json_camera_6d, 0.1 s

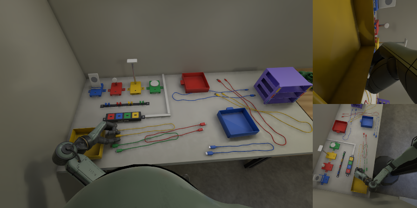R -206 167 768, 72 31 62, -14 -81 57, 6, tips 18 38 148, 21 75 150, 8 52 90, -13 48 80. Base. Head -17 51. Camera 721, 0 -62 -78
{"arm": {"position": [-0.206, 0.167, 0.768], "rotation": [-0.680, 0.500, 0.536, -0.140, -0.807, 0.574], "gripper": 0.006, "thumb": [0.018, 0.038, 0.148], "index": [0.021, 0.075, 0.150], "middle": [0.008, 0.052, 0.090], "ring": [-0.013, 0.048, 0.080]}, "base": [0.000, 0.000, 0.000], "head": [-0.298, 0.899]}

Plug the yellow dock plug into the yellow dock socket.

{"arm": {"position": [-0.205, 0.168, 0.769], "rotation": [-0.682, 0.499, 0.534, -0.140, -0.806, 0.575], "gripper": 0.000, "thumb": [0.020, 0.042, 0.149], "index": [0.022, 0.069, 0.150], "middle": [0.008, 0.052, 0.090], "ring": [-0.013, 0.048, 0.080]}, "base": [0.000, 0.000, 0.000], "head": [-0.295, 0.898]}
